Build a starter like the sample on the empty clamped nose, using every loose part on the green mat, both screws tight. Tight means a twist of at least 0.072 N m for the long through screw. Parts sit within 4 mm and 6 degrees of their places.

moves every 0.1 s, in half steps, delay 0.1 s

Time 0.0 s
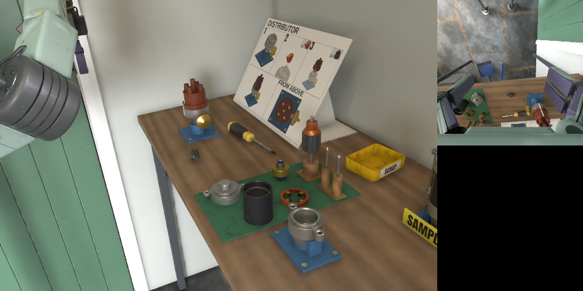C527 R417559454500600500474500596120e432541376

hold
B504499500
B515496500
B530493500
B544490500
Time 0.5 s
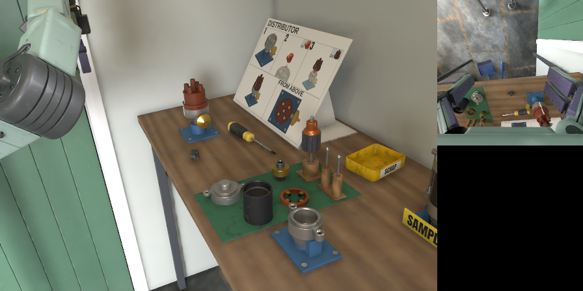C527 R423559454501600500474500596120e439541376

B553488500
B557486500
B557486500
B551488500
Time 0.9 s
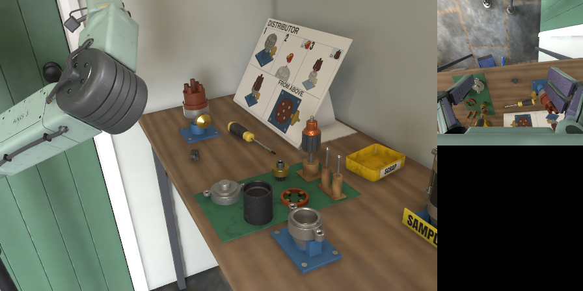C527 R444559455500600500474500596120e456541377

B542490500
B528493500
B513497500
hold
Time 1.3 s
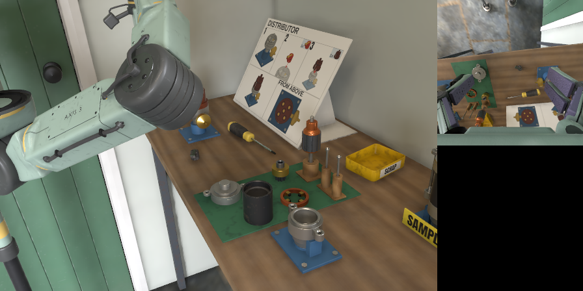C527 R462559456500600500474500596120e476541378

hold
hold
hold
hold
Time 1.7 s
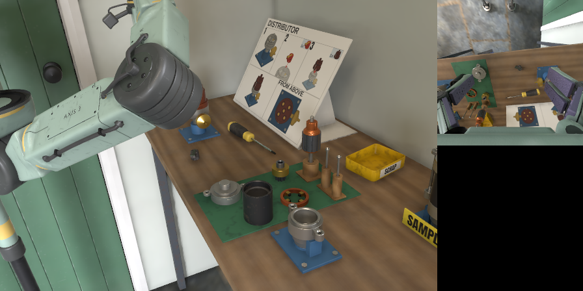C527 R461559456500600500474500596120e476541378

hold
R513500495500500500460e491490488
R533500491500500500460e478476472
R559500485500502500460e468470460
R581502479500504500460e479488467
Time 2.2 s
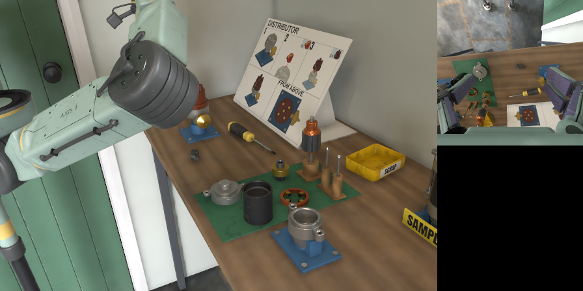C527 R465559455500600500474500596111e472537373

R594508474500504500460e492506474
R598514473500506500460e487500475
R601520472500506498460e488498479
R599526471500506498460
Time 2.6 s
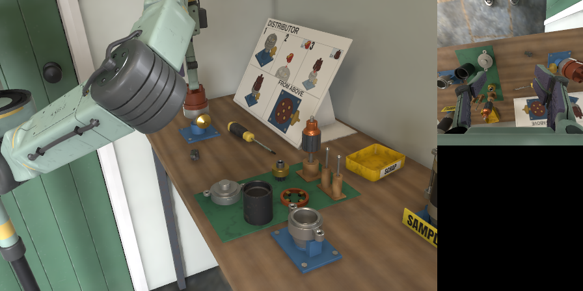C527 R485561449499600500477500597078e470537368

R596534473500506498460
R592542476500508498462
R587548477500506498500e511526496
R583556478498506498500e501510494
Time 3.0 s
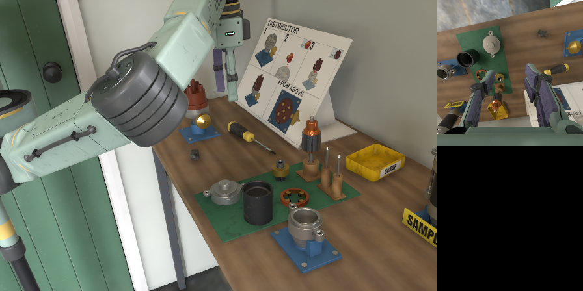C527 R505569444499600500482500598046e472543367

R581568479498506498500e501510494
R572576481500506498500e507524495
R556584486500506498500
R544588487500506498500
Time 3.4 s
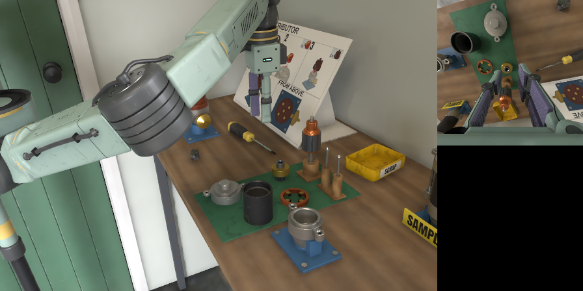C527 R519581440499600500486500599030e473545367

R528586492
R515572497500502498500
R504552501
R500532500
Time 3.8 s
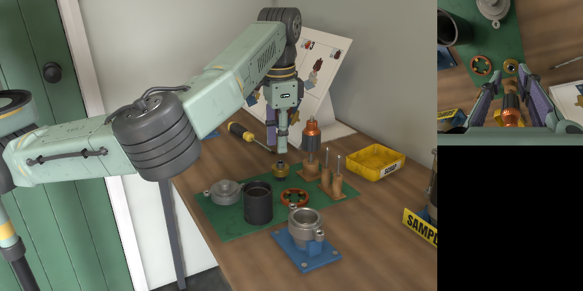C527 R526599438499600500489500599030e475554365

R500514500
hold
hold
R499510504
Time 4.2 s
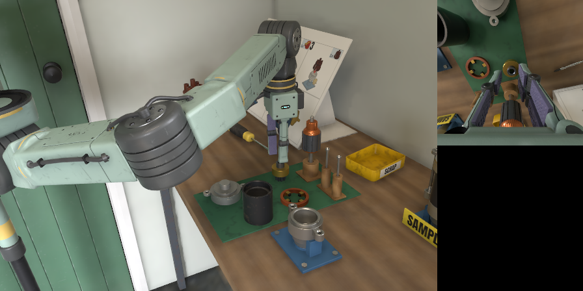C527 R526603438500600500489500599030e475556364

R499522504
R499524504
R500516500
R500508500
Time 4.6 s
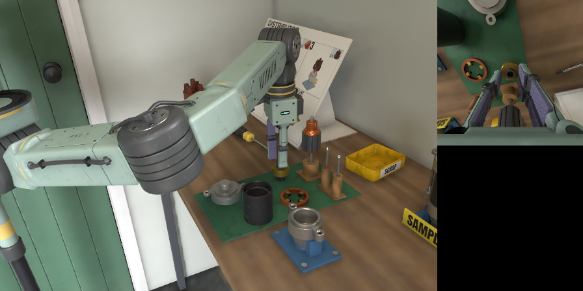C527 R526607438500600500489500599030e476558364

hold
hold
R500500500500500500470
hold
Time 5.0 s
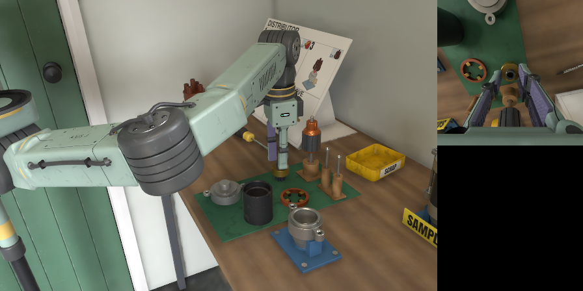C527 R526607438500600500489500599030e476558364

hold
hold
hold
hold
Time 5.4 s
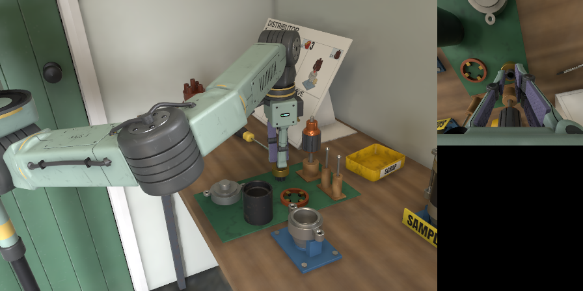C527 R526607438500600500489500599017e476558364

hold
hold
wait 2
R500486500
R501468496
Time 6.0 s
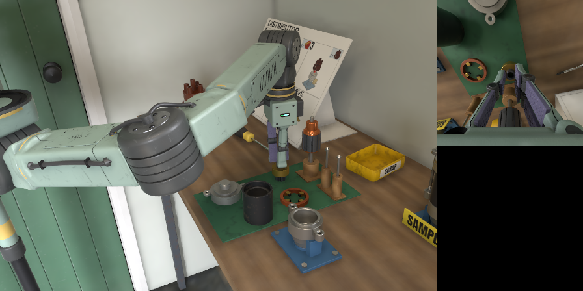C527 R526607438500600500489500599017e476558364

R501446478
R501434457
R503438433
R504448417
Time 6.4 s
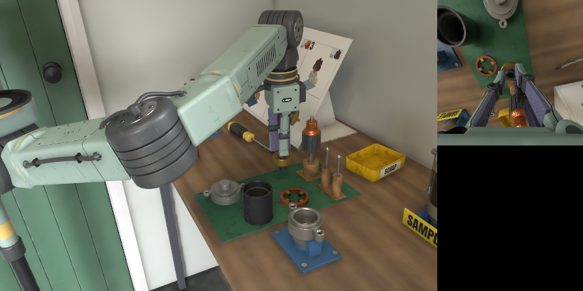C527 R526594430500600500489500599017e472552360

R505460407
R506466401
R506476399
R507482397
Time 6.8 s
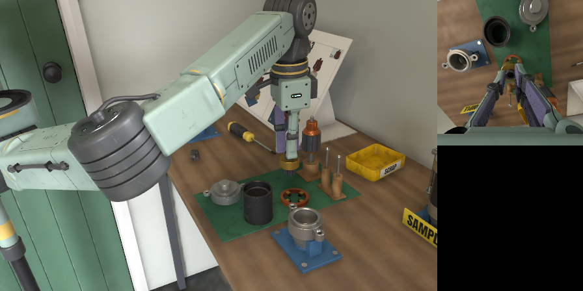C527 R527588412500600500489500599017e466551352

R505488398e452476458
R506492403e451474462
R503500413e464492469
R504512429e475510474
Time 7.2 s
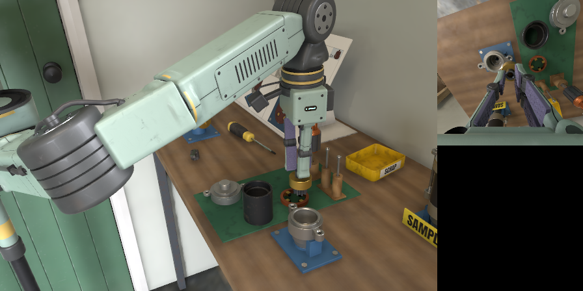C527 R528586389500600500489500599017e455548342

R504524456e482514480
R502530482
R501530496
R500524498
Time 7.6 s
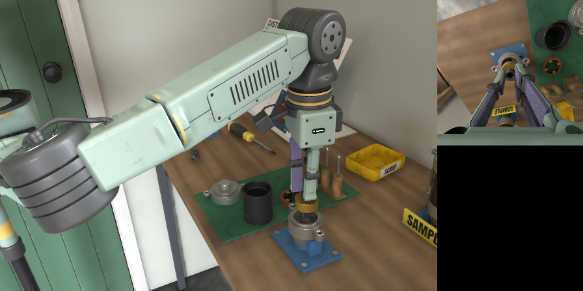C527 R529591383500600500489500599017e453550339

R498512500
hold
R500500500
hold
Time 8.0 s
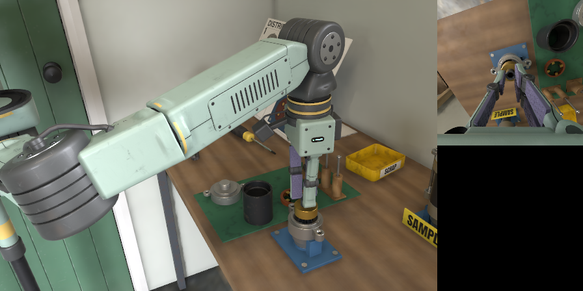C527 R529593383500600500489500599017e453552338

hold
R500500502
R500504502
R500506500
R500508500
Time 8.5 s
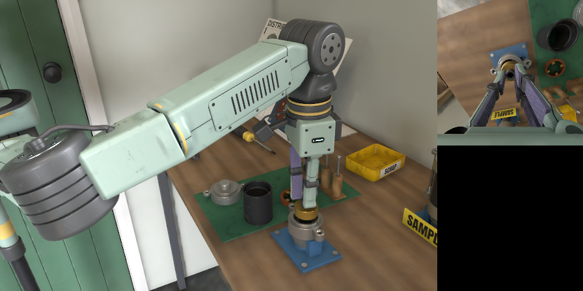C527 R529594383500600500489500599017e453552338

R500510500
R500510500
R500510500
R500512500
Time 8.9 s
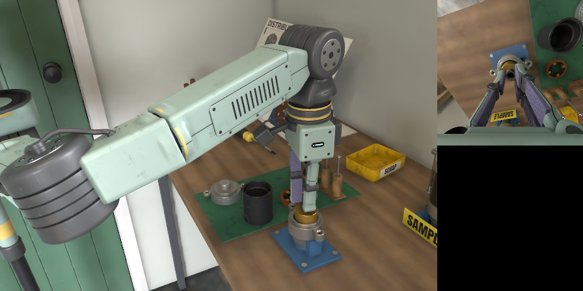C527 R529596383500600500489500599017e453554338

R500510500500500498500
R500508500
R500510500
R502510500
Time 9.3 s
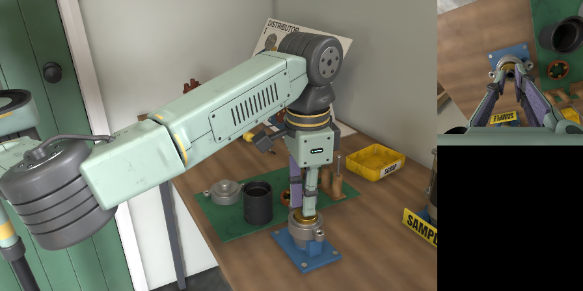C527 R529598383501600500489500599017e453554337

R500510500
R500508500
R500510500
R500510500
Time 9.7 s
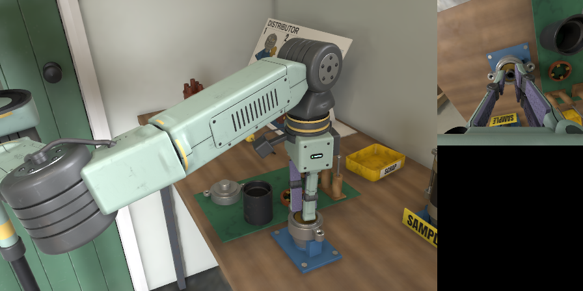C527 R529600383501600500489500599017e453556337

hold
hold
R500502500500500500514
R500500500500500500510
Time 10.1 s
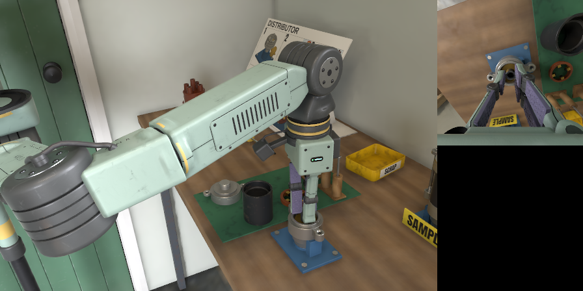C527 R529601383500600500489500599017e453556336

hold
hold
R500500500
hold
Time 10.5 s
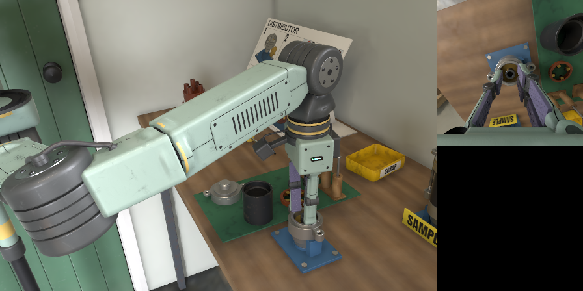C527 R529601383500600500489500599027e453556337

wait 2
R500486500500500500526
R501466504
R504440517
R509424533500502500500
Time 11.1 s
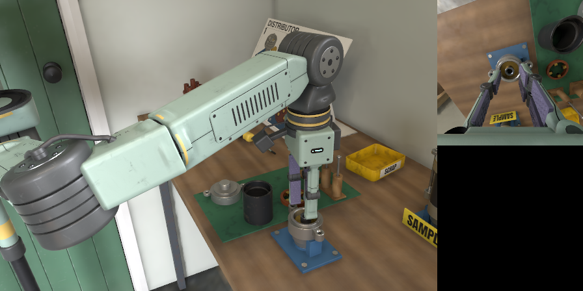C527 R529594384500600500489500599041e454553338

R514422555
R519430572500502500500
R522442585500502500500
R524450592500502500500
